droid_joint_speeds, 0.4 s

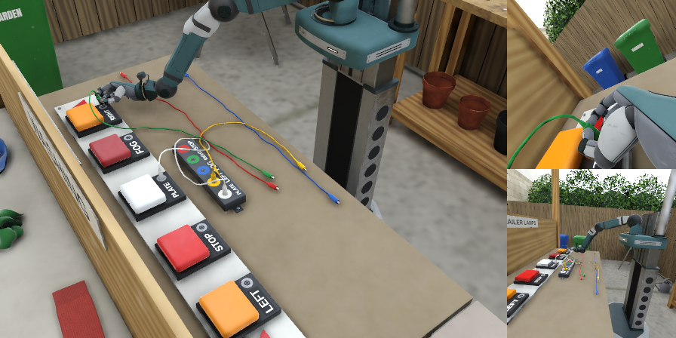R joints 35 95 55 -50 86, 717 -416 58, 98 5 -18, 4 -100 -5, 1, tips 18 33 107, 19 54 110, 7 45 62. Torso joints 779. Base. Camera 1110 1033 1005, -43 -60 -67, -81 59 0

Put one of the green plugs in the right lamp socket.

[0.00, 0.04, -0.04, 0.00, 0.00, 1.00, 0.000, 0.000, 0.000, 0.000, 0.000, 0.000, 0.000, 0.000, 0.000, 0.000, 0.000, 0.000, 0.000]
